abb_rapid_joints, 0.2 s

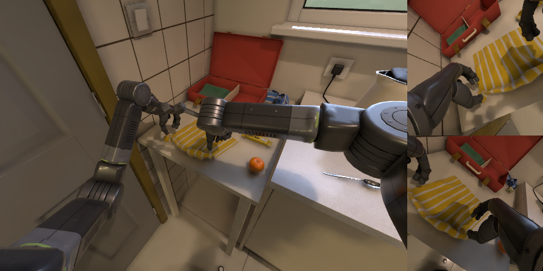R joints 101 2 -100 84 61 -79 100, 536 92 905, -2 11 -99, 98 -19 -4, 34, tips 15 22 124, 23 71 126, 7 71 125, -10 40 66, -21 39 60. L joints 49 22 -6 91 34 -98 -8, 586 273 900, -4 1 -100, -94 33 4, 34, tips 15 -22 124, 23 -72 126, 6 -71 125, -10 -40 66, -22 -39 60. Torso joints 241. Base. Head 13 38. Camera 122 21 1334, 71 18 -68, 23 -97 -2
T_ROB_R: MoveAbsJ [100.9,2.5,-99.9,83.8,61.1,-78.5,100.1], vmax, fine, tool0;
T_ROB_R: g_MoveTo 33.9;
T_ROB_R: Set_thumb [15.0,22.2,124.5];
T_ROB_R: Set_index [23.3,70.8,125.7];
T_ROB_R: Set_middle [6.6,71.4,125.0];
T_ROB_R: Set_ring [-9.8,40.2,65.8];
T_ROB_R: Set_little [-21.5,38.9,59.7];
T_ROB_L: MoveAbsJ [49.1,21.9,-6.5,90.5,33.8,-97.6,-8.0], vmax, fine, tool0;
T_ROB_L: g_MoveTo 34.1;
T_ROB_L: Set_thumb [15.1,-22.4,124.2];
T_ROB_L: Set_index [23.3,-71.6,125.7];
T_ROB_L: Set_middle [6.0,-71.4,125.5];
T_ROB_L: Set_ring [-9.6,-39.9,65.7];
T_ROB_L: Set_little [-21.5,-38.7,59.9];
Set_torso [240.9];
Set_base [0.0,0.0,0.0];
Set_head [13.1,38.0];

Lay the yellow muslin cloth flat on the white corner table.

T_ROB_R: MoveAbsJ [102.3,2.5,-99.3,83.8,61.3,-80.4,100.1], vmax, fine, tool0;
T_ROB_R: g_MoveTo 34.2;
T_ROB_R: Set_thumb [15.2,22.0,124.5];
T_ROB_R: Set_index [23.3,71.0,125.8];
T_ROB_R: Set_middle [6.5,71.4,125.0];
T_ROB_R: Set_ring [-9.9,40.2,65.8];
T_ROB_R: Set_little [-21.3,38.9,59.7];
T_ROB_L: MoveAbsJ [51.0,21.7,-6.5,90.2,33.8,-97.6,-7.9], vmax, fine, tool0;
T_ROB_L: g_MoveTo 34.3;
T_ROB_L: Set_thumb [15.2,-22.1,124.3];
T_ROB_L: Set_index [23.3,-71.7,125.7];
T_ROB_L: Set_middle [6.0,-71.5,125.5];
T_ROB_L: Set_ring [-9.7,-39.8,65.6];
T_ROB_L: Set_little [-21.4,-38.7,60.0];
Set_head [13.0,38.2];
